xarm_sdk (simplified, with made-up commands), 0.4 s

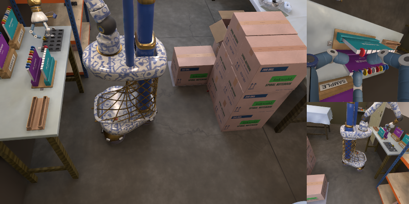R 444 -59 953, -9 52 -85, 25 84 49, 35, tips 0 -26 132, 22 13 133, -22 12 132. Base. Camera -14 1177 1915, -12 -58 -80, -99 13 6
arm.set_servo_cartesian([443.9, -59.3, 953.4, 150.0, -12.0, 170.3])
arm.set_gripper_position(211)
arm.move_thumb(0.0, -25.8, 132.5)
arm.move_index(22.1, 12.6, 132.6)
arm.move_middle(-22.4, 12.4, 132.2)
base.move(0.0, 0.0, 0.0)

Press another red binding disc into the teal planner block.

arm.set_servo_cartesian([443.3, -56.7, 959.4, 164.9, -5.8, 174.4])
arm.set_gripper_position(212)
arm.move_thumb(0.0, -25.5, 132.3)
arm.move_index(22.3, 12.6, 132.5)
arm.move_middle(-22.5, 12.4, 132.1)
base.move(0.1, 0.0, 0.0)
